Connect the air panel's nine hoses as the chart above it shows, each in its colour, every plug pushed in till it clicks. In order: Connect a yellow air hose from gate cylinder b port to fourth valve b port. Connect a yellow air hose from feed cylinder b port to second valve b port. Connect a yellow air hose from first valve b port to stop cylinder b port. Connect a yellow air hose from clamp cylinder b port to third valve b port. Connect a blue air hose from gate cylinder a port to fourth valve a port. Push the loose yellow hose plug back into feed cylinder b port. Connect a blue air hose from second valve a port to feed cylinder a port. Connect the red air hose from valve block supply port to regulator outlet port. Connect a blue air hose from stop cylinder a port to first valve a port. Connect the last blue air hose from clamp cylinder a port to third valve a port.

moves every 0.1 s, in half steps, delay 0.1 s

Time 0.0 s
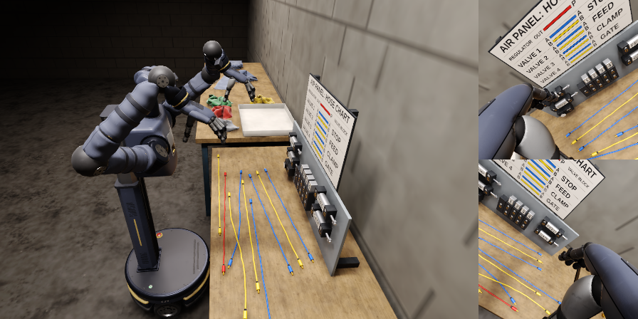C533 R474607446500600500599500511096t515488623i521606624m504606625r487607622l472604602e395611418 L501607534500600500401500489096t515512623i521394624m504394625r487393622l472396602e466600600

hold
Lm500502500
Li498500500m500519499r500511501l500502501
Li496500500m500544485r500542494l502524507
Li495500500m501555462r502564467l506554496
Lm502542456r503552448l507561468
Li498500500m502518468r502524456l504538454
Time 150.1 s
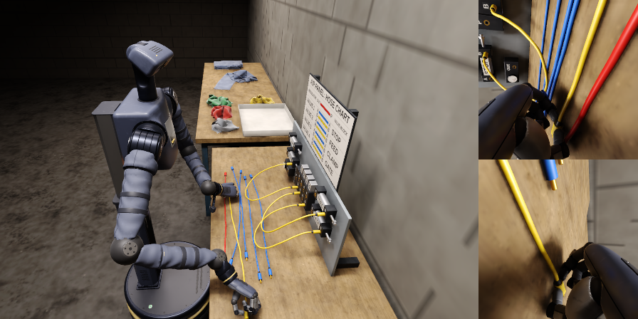C533 R510748380501573432600499501003t517533606i518560608m506544574r490540566l479539559e418673391 L491748542496574568400500493002t517466606i519441607m506456573r490460565l479461559e433701580

Rt502509496i502491495m500500498r500500498l500500499 Lt504478486m500500497r500500497l501500497
Rt503519490i504483489m500500497r500500497l501500497 Lm500500497r500500497l501500498
Rt503522487i504480486m500500497 Lt504477485i504521485m500500497l501499498
Ri504480487m500500497r500500497 L499504503i504522485m500500497r500500497l500500498
R497504499t503522487m500500497r500500497l501500498 L499502503
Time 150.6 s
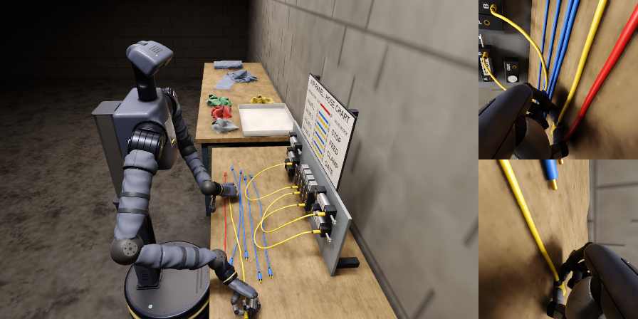C533 R510748379501573432600499500002t517534606i519559607m506544571r490540563l479539557e418673391 L491748542496574568400500493002t516465606i519441608m506456569r490460561l480460555e433701580

R498498501t503521487i504479486m500500497l500500498 L499496503m500500497r500499497l500500498
R498488501m500500497r500500497l500500498 L499486503
R499474503m500500497l500500498 L499472498t504479486i504520486m500500497r500499498l500499498
R499460506t502517490i503483489m500500497r500501497l500501498e502472480 L501462494t504483490i503517490m500500497r499499498l500499498
R499468506t501513493i502487492m500500497l500501498 L501470494t503488493i502513493r499499498
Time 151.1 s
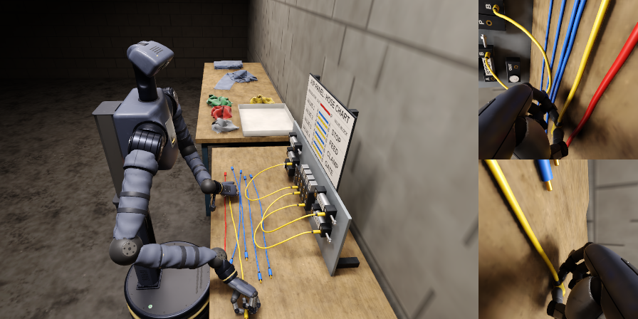C533 R510744380501573432600500500002t518534606i519559608m506544566r490540560l479539554e418669388 L490743542495573568400500493002t516465607i519441608m506456564r491459557l479460552e434701580

R499486503t501509494i502490494m500500497r500501497l500501498 L501486497t502489494i502512494m500499498l500499499
Rm500501498l500501498 Lr500498499
Rt501509495r499501498 Ll500499500
hold
hold
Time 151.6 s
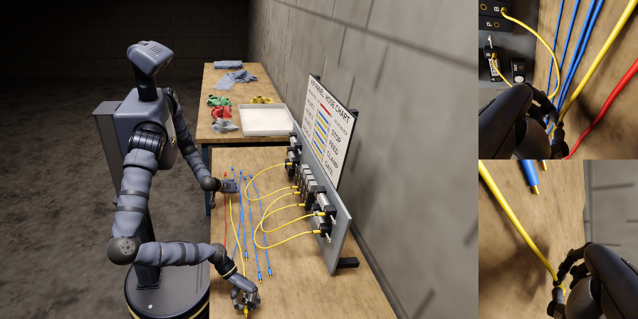C533 R510741380501573432600500500002t517534606i520559608m506545563r490541556l478541551e418668387 L491741541495573568400500493002t517466607i518441609m506455562r490457556l478459551e434701580

R505466504r500502500l500501500 L505466497e517496501
R510432508 L513432494e516496492
R513410518t502510495i501489494 L522412493t502487492i503512492m500500501e504502476
R516406530498500501500t501509495i500490494 L527406495503500501500t502484491i503514491e494506457
R521404541491500501500t502510495i501489494 L533404496508500502500t503482489i503516489e493506440
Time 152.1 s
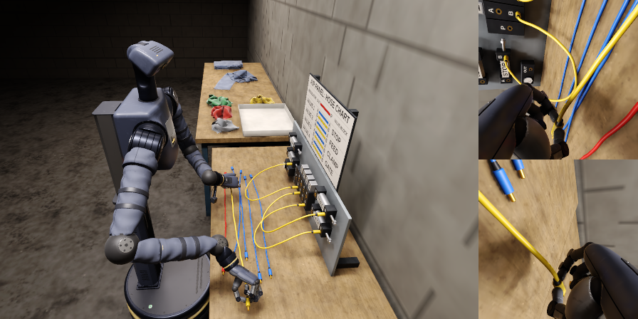C533 R512726383501573432600499501002t518534606i520558608m506545563r490543556l478542551e421660382 L494726540495573568400500493002t517465607i521442608m506455562r490457556l478458551e436701575

R525410551482500502500t502513493i501487492 L535410499515500502500t503481489i501518488e498504433
R526424557475494501500t502515492i503485491 L536424501523506502500t504479487i503520486e506500445
R525436562471486502500t502517491i500483489 L535436504527514502500t504476484i505522484e510496463
R524446565469480503500t503516491i499484489 L535444507526520500500e520492490
R525452570471478502500t503512494i501487492m500501499r500500499l500500499 L534448509523522500500e520494502
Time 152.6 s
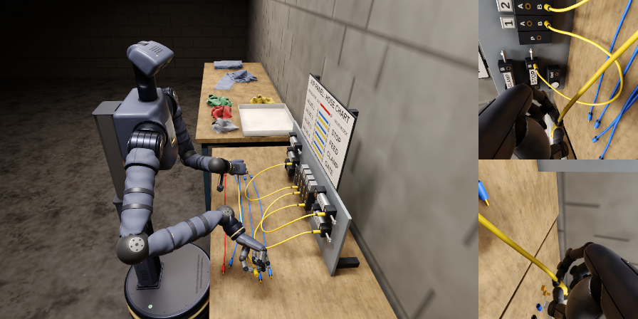C533 R519705397505558419600501508002t517535606i519558608m506545563r490543556l478542551e430665386 L504704540499561579400498500002t516465607i518441609m506455563r490457556l478458551e438701563

R525454578474476500500t503509495i502490494 L538452512521524499500t504478485i505521485e513496506
R528458586478472499500 L539454513521528499500t503482489i503517489m500499499l500499499e516496518
R530462590488468500500i496491493l501500500 L541456517517530497500t503486492i503513492m500499498r500499499
R532466593496466500500 L542460518512532497500t503485491i503515491m500500499
R532472596498466501500t502510495i500489493m500500501l501500501 L542464521508532497500t503483490i501517489
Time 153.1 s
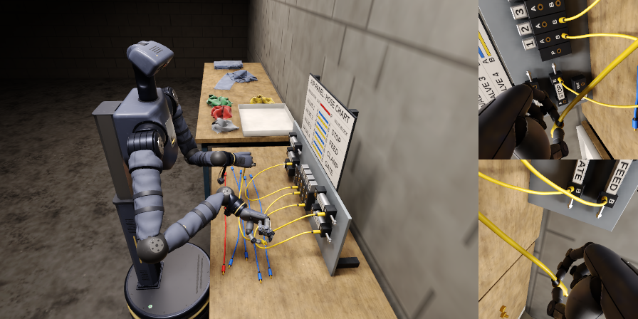C533 R527693419527543414595505532002t518534606i520558608m506546562r490543555l478542550e440673393 L515691544520546587403498524001t516464606i523442609m506454562r490456555l478457550e443699570

R533478598499466503500t501509495i500490494 L542470521504532500500t504482489i500518487l501501501
R533484598499466503500t501511495 L543474523503534501500t505480487i503521485m500500501r500500501
R533488598499464503500t501513493i503488493 L544476525500536500500t506477485i505523483
R533494598498462501500t501516491i503486491 L542480526500536500500
R533498595498462501500t502518490i503484489 L542482526500536500500
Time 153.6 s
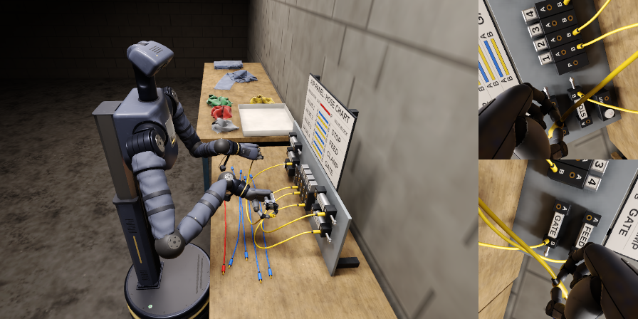C533 R537688446552542426579508560002t519535606i523558608m506546563r490543555l478542551e451679403 L528683550547542578415497553002t516465607i518441609m506455562r490456556l478458551e446696585

R534502592499464503500t503519489i499482487e539502525 L543486523501536502500
R534506592499462503500t504521487i503479484 L543490523501536502500
R535512589499462503500i505480485 L544494525501536502500
R535516586500462500500 L542496526499536503500
R536520581500462500500 L542498526499536506500
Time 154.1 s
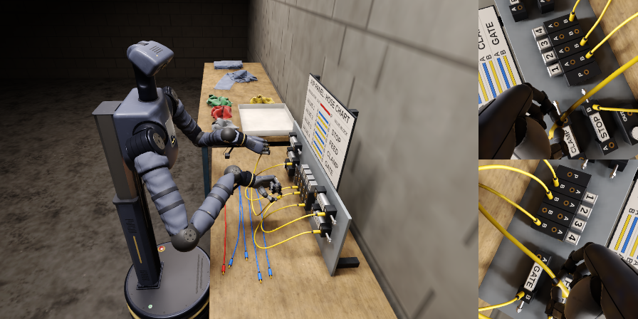C533 R547690472573542447554510583002t519535606i518558608m506546563r490543555l478542551e461680411 L540681555569542559437494577002t517465607i518441609m506455563r490456556l478458551e447688604

R536526577499462503500 L541502524498536508500
R537532571499462503500 L543504523497536511500
R537538567499464503500 L544506522497534514500
R537542559503466508500 L542508518497532514500
R535544549505468516500 L538510516497530511500
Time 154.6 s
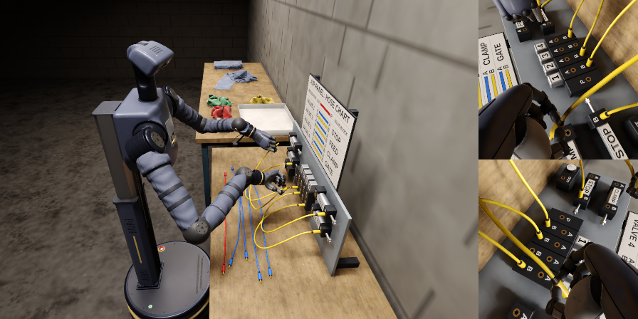C533 R557698493586543474523513596002t519535606i518558608m506546563r490543555l478542551e470677416 L552681560580550534465491593002t518465607i518442609m506455563r490456556l478458551e452674619

R531542538505472523500 L533512515499526510500
R527542528505478530500 L528512511499524510500
R527542521504482533500 L526512507500520507500t502478485i505520485
R527544516502484534500 L526514507501518506500t502477484i505521484
R526548512503488531500 L526516507500514504500t502478485
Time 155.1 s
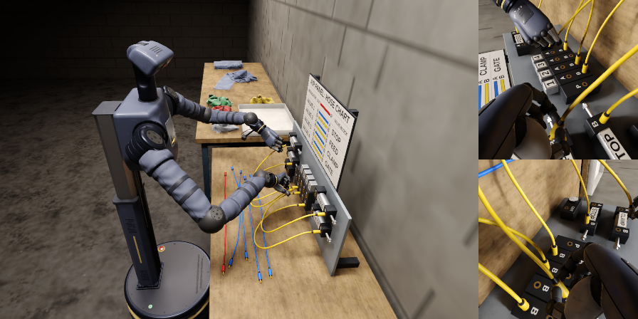C533 R565710503577563493499512599002t519535606i518558608m506546563r490543555l478542551e484665421 L560685563581556517487490599002t518465607i518442609m506455563r490456556l478458551e457665624

R527552509503494527500 L527516505499508503500t501482488i504517488m500500499r499500499l500499499
R520548506502498518500 L520516502499504503500t500486492i503513492r499500498
R514536503 L513512499t499488493i502511493r500500499
R504520500t500519488i504481487 L506506499t500488493
R500506500t500515491i504485490m500500499l500500499 Ll500501501
